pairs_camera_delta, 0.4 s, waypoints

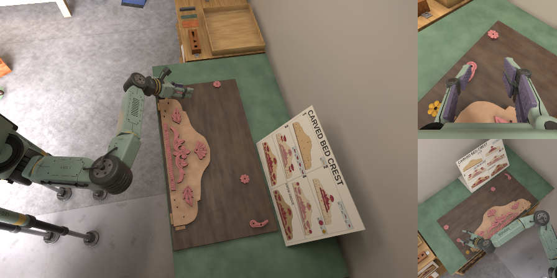R -109 -219 1129, 66 -8 75, 64 58 -51, 56. Base. Camera 1004, 3 -44 -90

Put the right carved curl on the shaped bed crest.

position x=+8 y=-31 z=+26 rotation rx=+1.2 ry=-9.5 rz=-22.7 | base forward=+0 left=+0 turn_left=+0.0
